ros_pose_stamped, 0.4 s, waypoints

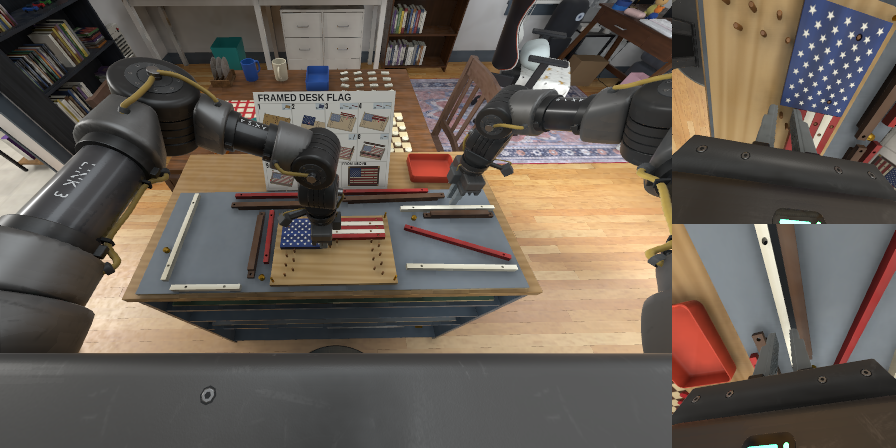R 598 -356 68, 0 0 -100, -100 -1 0, 17. L 451 33 66, 3 0 -100, 100 2 3, 19. Base. Head 0 56. Camera 121 0 636, 56 0 -83, 0 -100 0
right_pose: {position: {x: 0.5984, y: -0.3560, z: 0.0685}, orientation: {x: -0.712, y: 0.702, z: 0.001, w: 0.000}}
right_gripper: {position: 0.0172}
left_pose: {position: {x: 0.4506, y: 0.0333, z: 0.0663}, orientation: {x: 0.701, y: 0.713, z: 0.009, w: 0.010}}
left_gripper: {position: 0.0192}
base: {forward: 0.0000, left: 0.0000, turn_left: 0.000}
head: {pan: 0.000, tilt: 0.980}

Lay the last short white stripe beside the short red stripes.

right_pose: {position: {x: 0.5985, y: -0.3564, z: 0.0687}, orientation: {x: -0.712, y: 0.702, z: 0.001, w: 0.000}}
left_pose: {position: {x: 0.4003, y: 0.1720, z: 0.0676}, orientation: {x: 0.701, y: 0.713, z: 0.003, w: 0.005}}
